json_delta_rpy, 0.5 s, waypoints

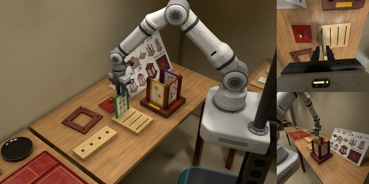R 604 36 161, -5 3 -100, -93 36 6, 22. Base. Camera 150 1284 1193, 22 -76 -61, -96 -28 0

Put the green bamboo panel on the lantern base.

{"arm": {"position": {"x": -1.3, "y": 0.3, "z": -19.8}, "rotation": {"roll": 0.0, "pitch": -0.1, "yaw": 0.0}}}
